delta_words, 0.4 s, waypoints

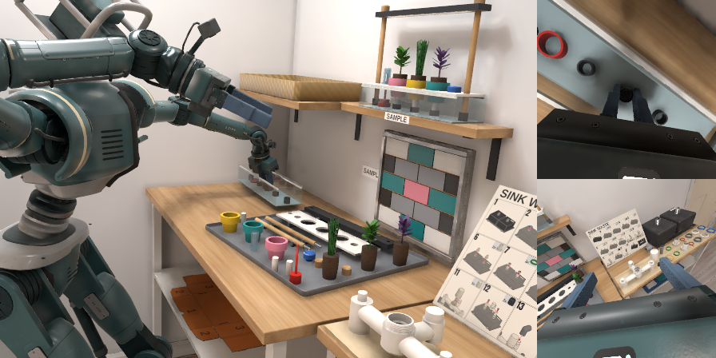R -3 93 817, 91 40 -1, -1 0 -100, 110. L 23 477 1848, 23 94 24, 72 0 -70, 22. Base. Camera 517, 1 24 97, 100 -5 0

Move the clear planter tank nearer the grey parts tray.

R left 1 near 1 L left 127 up 9 near 89 ccw 12 close 22 B500500500
